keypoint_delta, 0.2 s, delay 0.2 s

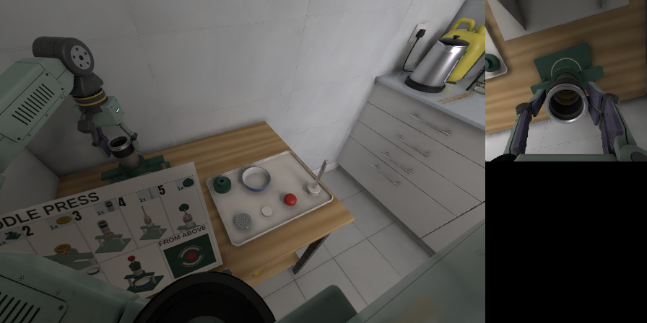R -353 380 414, 0 100 0, -99 0 -14, 70. Base. Head -26 47. Camera 576, 0 73 69, 100 0 0

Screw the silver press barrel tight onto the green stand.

R512458495476500509517498506 B500500500 E501500
